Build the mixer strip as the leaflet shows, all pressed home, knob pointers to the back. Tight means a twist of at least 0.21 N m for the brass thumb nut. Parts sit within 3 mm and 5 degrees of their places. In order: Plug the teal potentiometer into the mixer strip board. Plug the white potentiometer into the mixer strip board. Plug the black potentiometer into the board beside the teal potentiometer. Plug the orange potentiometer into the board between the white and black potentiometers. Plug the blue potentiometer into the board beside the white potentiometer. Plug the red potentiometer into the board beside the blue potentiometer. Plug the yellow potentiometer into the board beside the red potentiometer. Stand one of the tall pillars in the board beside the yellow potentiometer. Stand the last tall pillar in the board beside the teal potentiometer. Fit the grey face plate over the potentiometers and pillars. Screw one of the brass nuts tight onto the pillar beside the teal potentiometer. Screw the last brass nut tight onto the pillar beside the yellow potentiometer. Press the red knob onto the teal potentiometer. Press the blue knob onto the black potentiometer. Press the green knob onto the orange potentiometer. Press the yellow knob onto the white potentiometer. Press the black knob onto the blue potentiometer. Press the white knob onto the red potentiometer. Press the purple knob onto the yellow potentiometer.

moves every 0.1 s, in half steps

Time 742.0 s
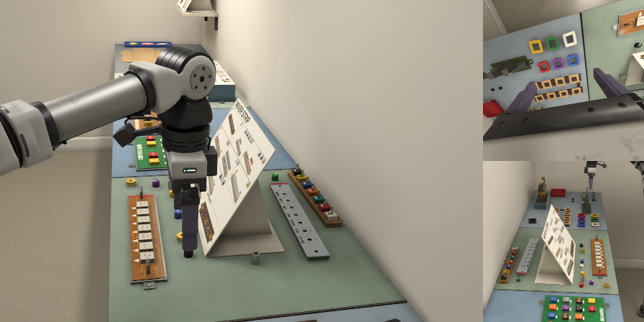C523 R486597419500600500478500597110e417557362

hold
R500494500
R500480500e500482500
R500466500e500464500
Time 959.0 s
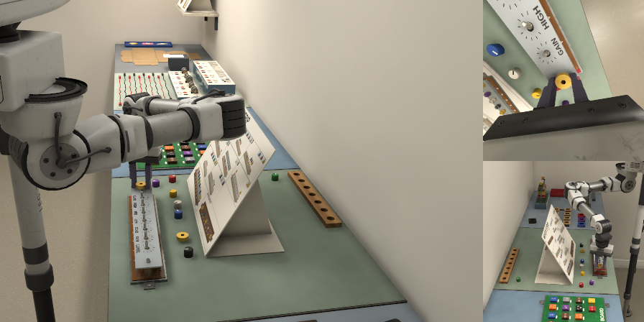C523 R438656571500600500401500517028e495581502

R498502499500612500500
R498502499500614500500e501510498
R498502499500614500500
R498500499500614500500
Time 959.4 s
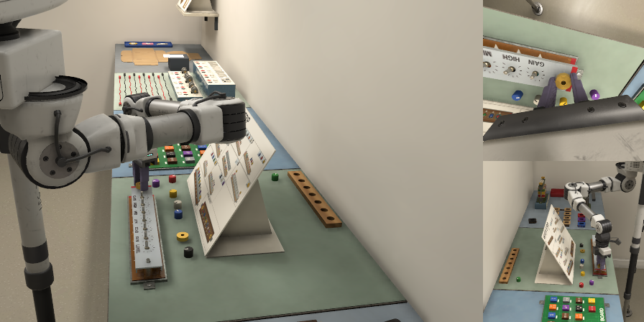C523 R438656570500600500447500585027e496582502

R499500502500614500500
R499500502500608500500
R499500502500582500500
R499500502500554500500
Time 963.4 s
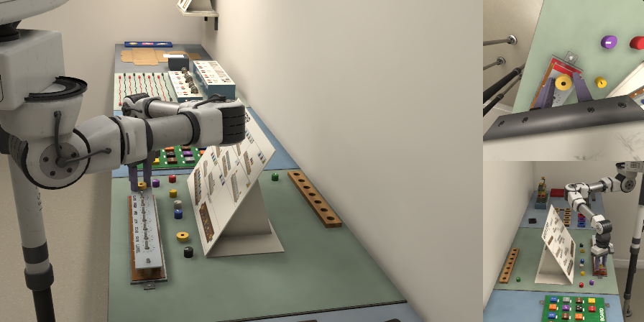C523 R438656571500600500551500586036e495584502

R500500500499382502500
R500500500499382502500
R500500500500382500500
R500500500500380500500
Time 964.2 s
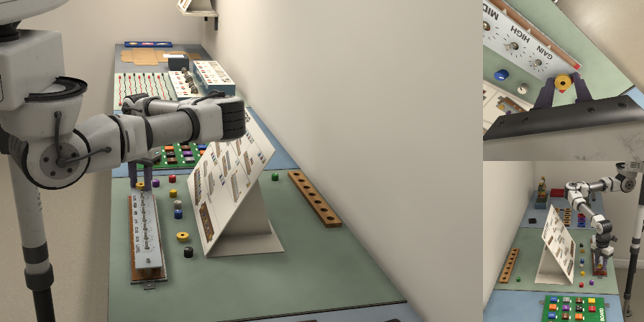C523 R438656570500600500406500533036e495581502

R500500500499382502500
R500500500500386500488
R500500500500410500500
R500500500500440500500
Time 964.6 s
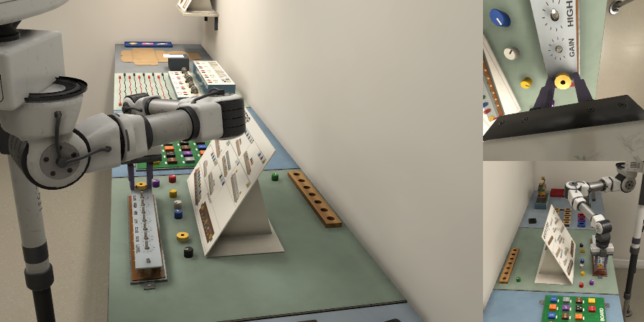C523 R438656571500600500408500461035e495580502

R500500500500470500500
hold
hold
hold
hold
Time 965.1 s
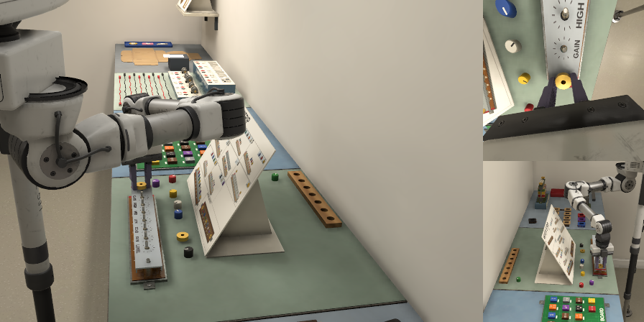C523 R438656571500600500411500454027e495580502

R500500500500546500500
R500500500500594500500
R500500500500612500500e500508500
R498500499500612500500
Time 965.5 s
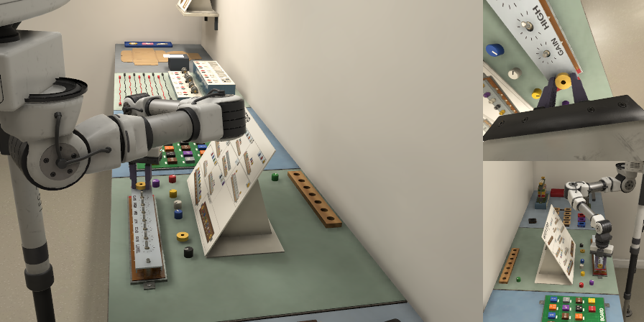C523 R438656571500600500401500517027e495581502

R498500499500614500500
R498500499500614500500
R498500499500614500500
R498500499500614500500e501510498
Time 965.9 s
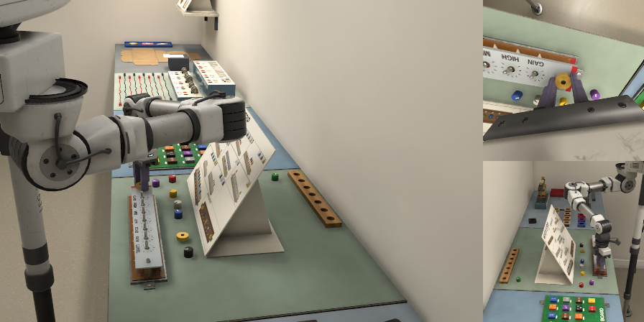C523 R438656570500600500447500585027e496581502

R498500499500612500500
R497500501500612500500
R497500501498614499500
R497500501500614500500
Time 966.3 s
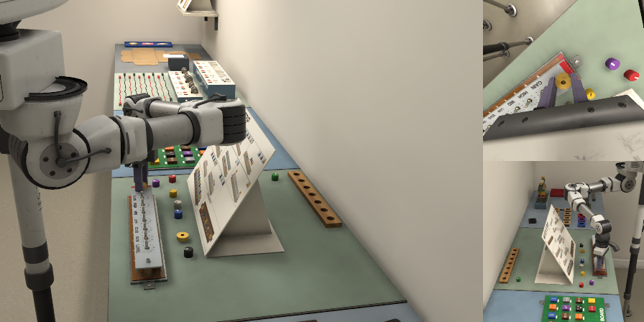C523 R438656570500600500528500596027e496583501

R497500501500614500500
R497500503500612500500
R497500503500612500500
R497500503500614500500
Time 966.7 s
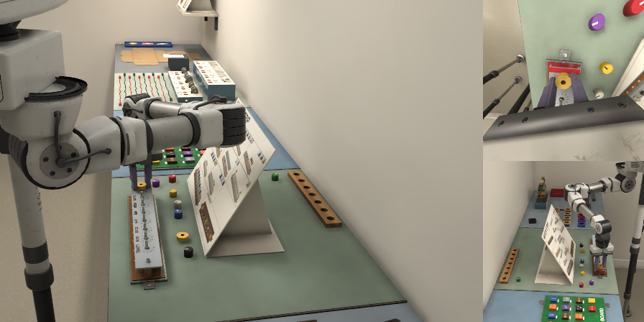C523 R438656570500600500590500543027e496584501

R497500503500614500500e501512498
R499500504503614499500
R499500504503614499500
R499500504500614500500
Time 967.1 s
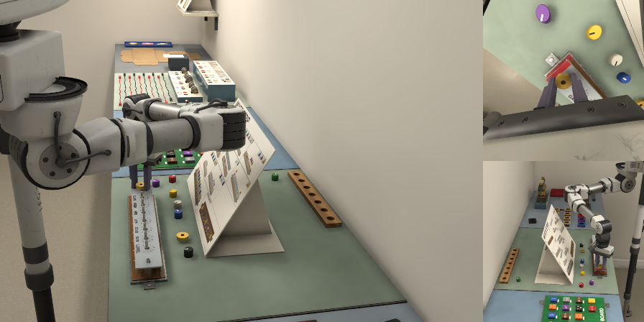C523 R438656570500600500592500461027e496586501

R499500504500612500500
R499500504501612498500
R499500504501614498500e498516499
R499500504500614500500
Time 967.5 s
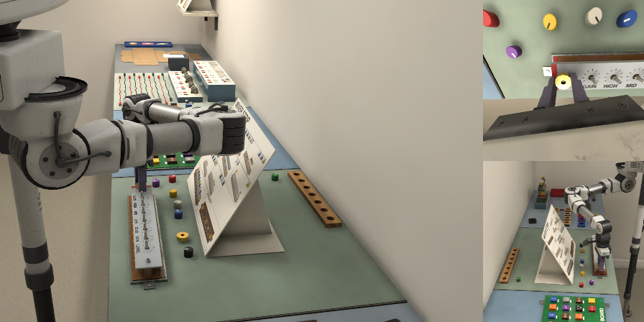C523 R438656570500600500532500405027e496588501

R501500503500614500500
R501500503500608500510
R499500502500586500509
R499500502500554500500
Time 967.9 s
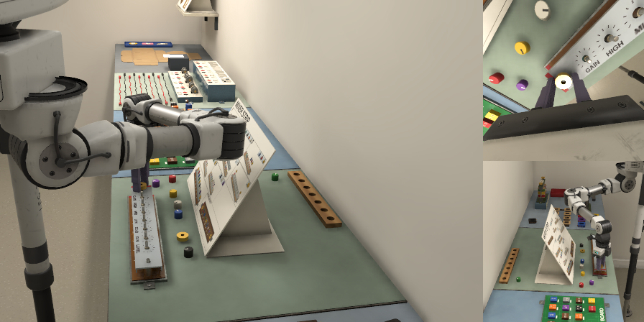C523 R438656570500600500463500407037e496591500

R500500500501510498500
R502500501501468498500
R500500500500426500500
R500500500499396502500
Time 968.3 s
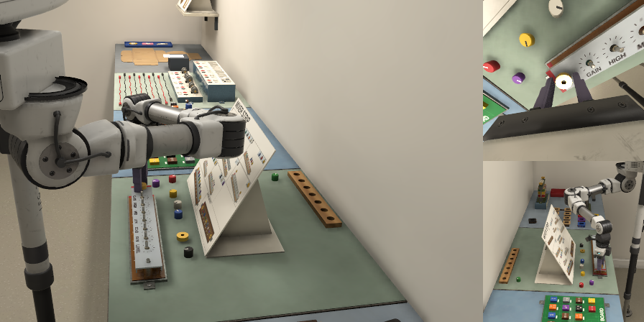C523 R438656570500600500496500400036e496590501

R500500500500384500500
R500500500500382500500
R500500500500380500500
R500500500500382500500
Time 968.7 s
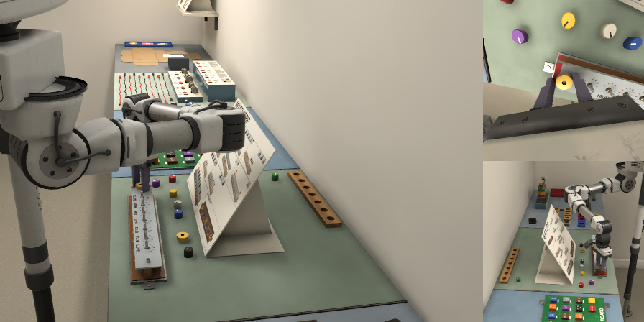C523 R438656571500600500575500433036e496587501

R500500500500382500500
R500500500499382502500e500500500
R500500500499382502500
R500500500500382500500
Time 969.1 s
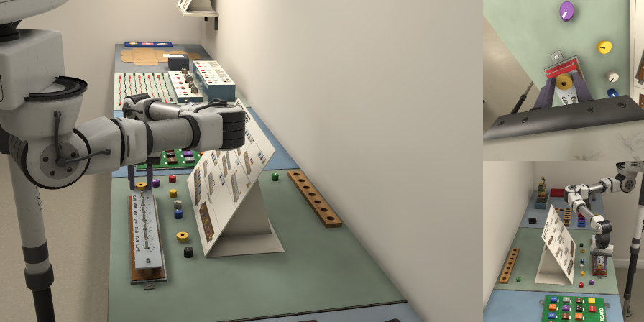C523 R438656571500600500599500515036e496586501

R500500500502380501500
R500500500500380500500
R500500500500382500500
R500500500500382500500
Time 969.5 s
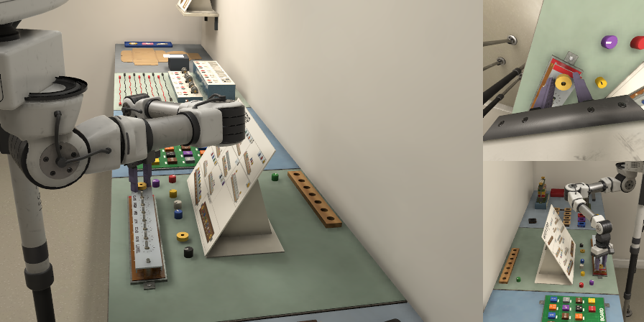C523 R438656571500600500551500586036e495584502

R500500500499382502500
R500500500499382502500
R500500500500382500500
R500500500500382500500
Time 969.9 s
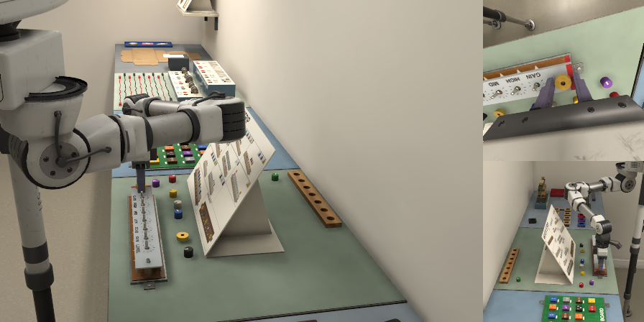C523 R438656570500600500466500594036e495582502

R500500500500382500500e500500500
R500500500500386500488
R500500500500410500500
R500500500500440500500
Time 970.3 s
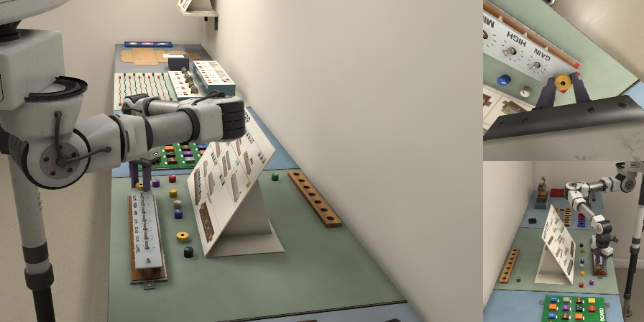C523 R438656570501600500412500547029e495581502

R500500500500470500500
hold
hold
hold
hold
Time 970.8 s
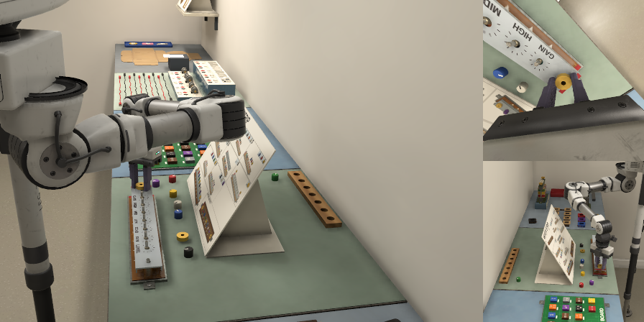C523 R438656570501600500408500539029e495581502

R499500502500546500500
R499500502500594500500
R499500502500614500500
R499500502500614500500
